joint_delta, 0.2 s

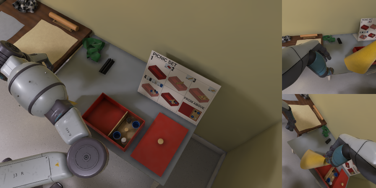R joints 98 49 -78 130 69 -95 55, 532 -123 414, -13 -24 -96, 93 30 -21, 0, tips 19 49 153, 32 59 154, 5 60 154. L joints 62 64 -62 142 48 -72 96, 478 108 302, -7 -48 -87, -98 -15 16, 36, tips 21 -30 153, 30 -86 155, 6 -86 154. Torso joints 554. Base. Camera 327 -746 1287, 38 23 -90, 54 -84 1

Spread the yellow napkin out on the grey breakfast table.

R516470486477465503419500t506528489i496482492m501491495 L427527511502384592587501t500500500i500500500m500500500 B500500500
